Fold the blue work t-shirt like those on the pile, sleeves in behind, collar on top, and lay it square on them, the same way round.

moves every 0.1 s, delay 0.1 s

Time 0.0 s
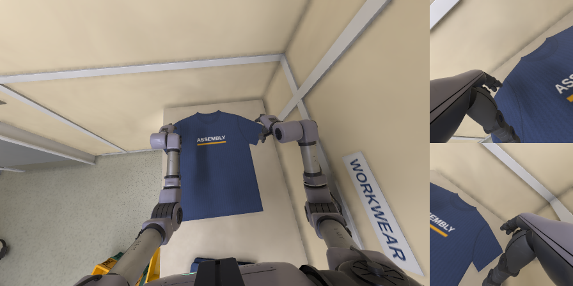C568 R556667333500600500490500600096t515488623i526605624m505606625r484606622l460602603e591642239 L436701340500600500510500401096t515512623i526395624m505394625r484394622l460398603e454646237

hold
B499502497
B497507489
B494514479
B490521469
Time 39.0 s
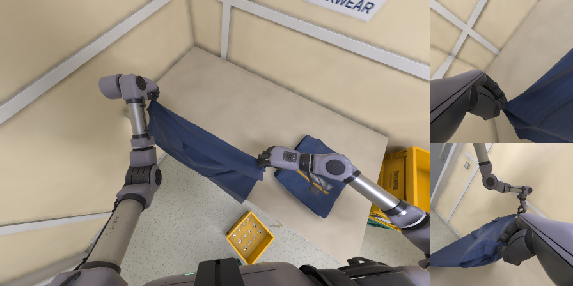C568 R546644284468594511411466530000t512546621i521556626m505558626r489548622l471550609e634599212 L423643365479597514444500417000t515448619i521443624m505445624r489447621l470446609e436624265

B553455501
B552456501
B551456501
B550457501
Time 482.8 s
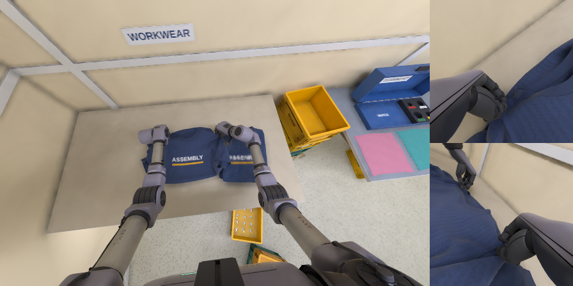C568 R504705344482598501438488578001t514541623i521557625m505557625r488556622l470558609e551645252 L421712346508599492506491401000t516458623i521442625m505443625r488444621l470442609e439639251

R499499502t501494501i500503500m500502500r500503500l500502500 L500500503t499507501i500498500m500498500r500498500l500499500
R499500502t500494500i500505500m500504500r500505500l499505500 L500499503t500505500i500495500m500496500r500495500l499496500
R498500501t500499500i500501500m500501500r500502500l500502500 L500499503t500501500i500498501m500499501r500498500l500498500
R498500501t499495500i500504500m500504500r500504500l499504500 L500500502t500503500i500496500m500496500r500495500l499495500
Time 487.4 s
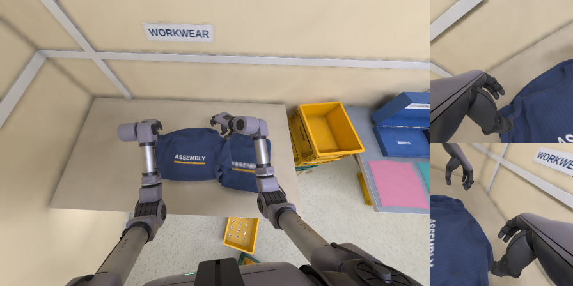C568 R501673339482598501438488578051t514514624i524580625m505580625r486580622l465580609e551647249 L421678335508599492506491401051t515486624i523420625m505420625r486420622l465420610e440646239

B513460564
B514457570
B516455574
B516453575
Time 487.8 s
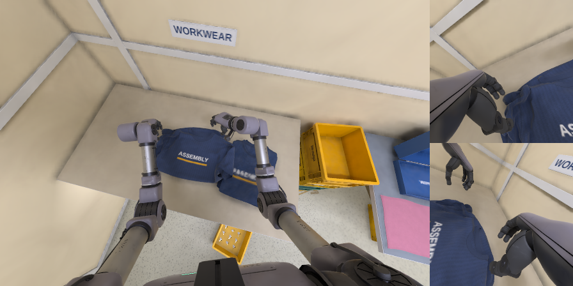C568 R501673339483598501438488578051t514514624i524580625m505580625r486580622l465580609e550648247 L421678335508599492506491401051t515486624i523420625m505420625r486420622l465420610e439646239

B517451578
B517450579
B518449582
B518449582
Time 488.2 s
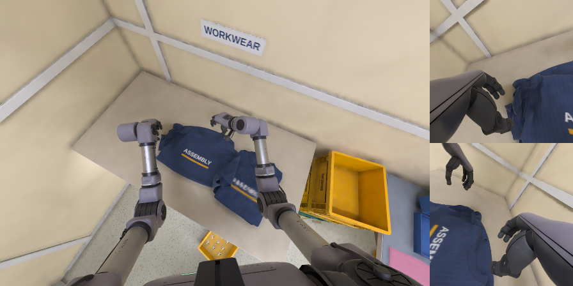C568 R501673339483598501438488578051t514514624i524580625m505580625r486580622l465580609e550648247 L421678335508599492506491401051t515486624i523420625m505420625r486420622l465420610e439646239

B519448585
B518449583
B518449582
B517449582
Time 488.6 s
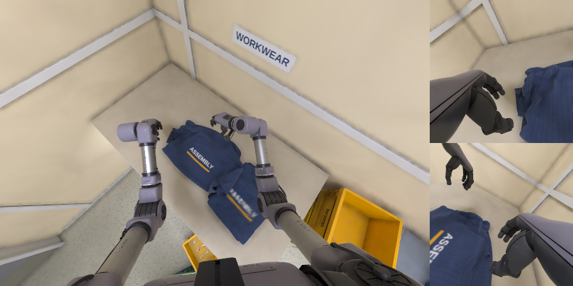C568 R501673339483598501438488578051t514514624i524580625m505580625r486580622l465580609e552647250 L421678335508599492506492401051t515486624i524420625m505420625r486420622l465420610e440646238

B517451579
B517452577
B516454573
B514456570
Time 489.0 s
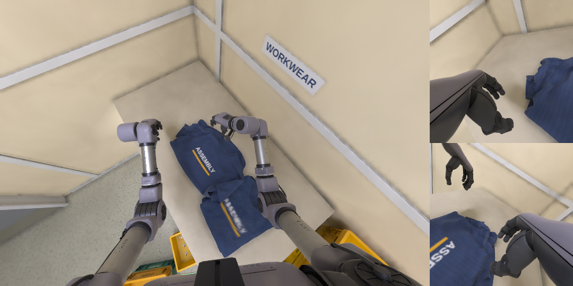C568 R501673339483598501438488578051t514514624i524580625m505580625r486580622l465580609e550648247 L421678335508599492506491401051t515486624i524420625m505420625r486420622l465420610e439646239

B513460565
B512462561
B512465557
B510469549
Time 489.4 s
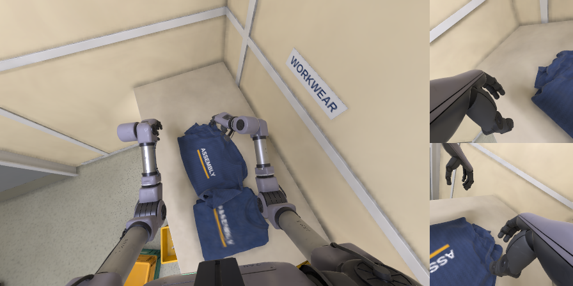C568 R501673339483598501438488578051t514514624i524580625m505580625r486580622l465580609e550648247 L421678335508599492506491401051t515486624i523420625m505420625r486420622l465420610e439646239

B509472544
B507476539
B506480532
B504484525
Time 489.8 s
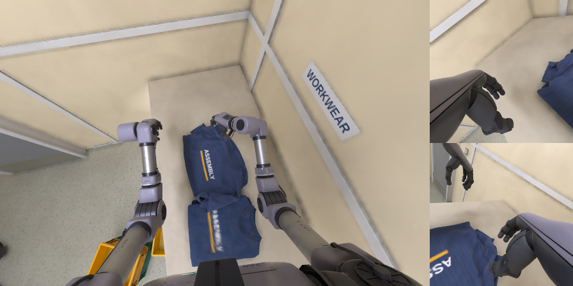C568 R502673339483598501438488578051t514514624i524580625m505580625r486580622l465580609e550648247 L421678335508599492506491401051t515486624i523420625m505420625r486420622l465420610e439646239

B503488519
B502493512
hold
hold
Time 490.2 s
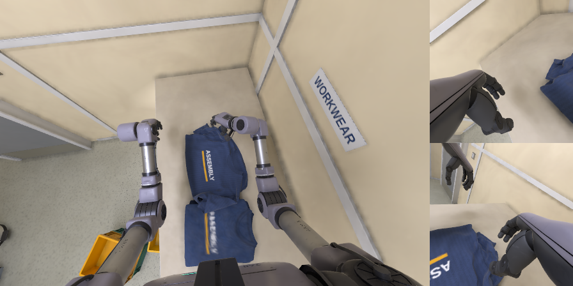C568 R501673339483598501438488578051t514514624i524580625m505580625r486580622l465580609e550648247 L421678335508599492506491401051t515486624i524420625m505420625r486420622l465420610e439646239

hold
hold
hold
R504504499502495499500t501499500r500501500l500501500
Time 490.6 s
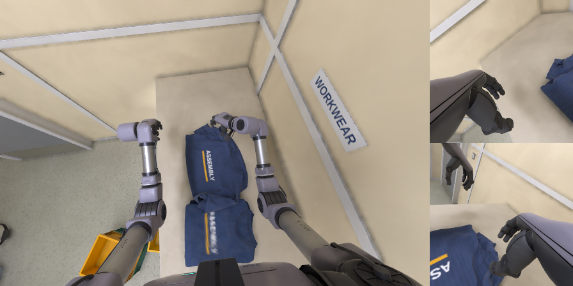C568 R501673339482598501438488578051t514514624i524580625m505580625r486580622l465580609e551648247 L421678335508599492506491401051t515486624i524420625m505420625r486420622l465420610e439646239

R507508497503489498500t501498500i500501500m500501500l500502500
R509510496503487498500t500498500r500501500
R509509497504488499500i500502500m500501500r500501500
R509510497504488499500t500499500m500501500r500501500
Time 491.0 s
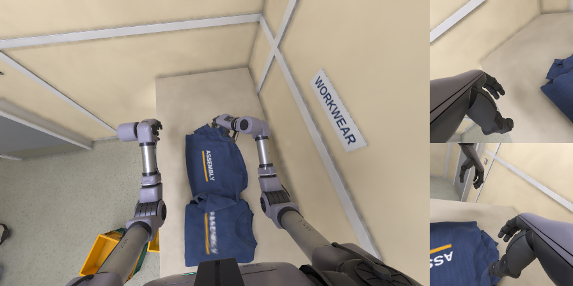C568 R504676337484599503427486567054t515512624i524581625m505581625r486581622l465582609e553648247 L421678335508599492506491401051t515486624i523420625m505420625r486420622l465420610e439646239

R509510496504487498500t500499500m500502500r500502500l500501500
R509510497504487498500t500499500r500501500
R509510497503487498500t500498500i500501500r500501500l500501500
R509509497503488498500r500501500l500501500
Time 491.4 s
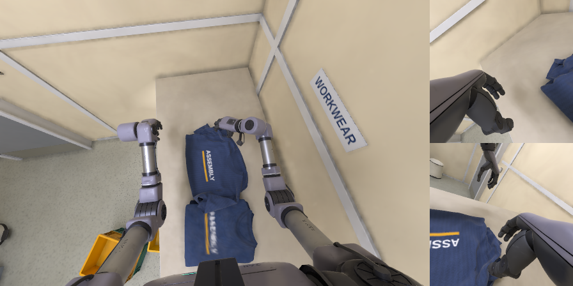C568 R509681336486599506414485548057t515511624i524582625m505583625r486583622l464583609e558647248 L421678335508599492506491401051t515486624i524420625m505420625r486420622l465420610e439646239

R509509497504488498500i500502500m500501500l500501500
R509510496504487498500r500501500l500501500
R508510496503487499500t500499500m500502500r500501500l500501500
R508509497503488499500m500501500r500501500
